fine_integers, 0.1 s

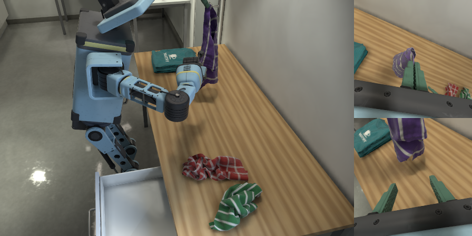R 473 -65 1072, 34 62 -70, 88 -48 0, 70. L 555 122 1375, 57 1 -82, 16 -98 10, 2. Base. Camera 98 -1362 1893, 15 75 -64, 98 -20 0
47266,-6549,107153,-22242,-13170,-9326,6977,55465,12195,137484,29406,2862,9305,191,0,0,0

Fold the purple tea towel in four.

47266,-6553,107151,-22243,-13170,-9325,6977,55462,12199,137500,29403,2848,9316,0,-6,-9,0
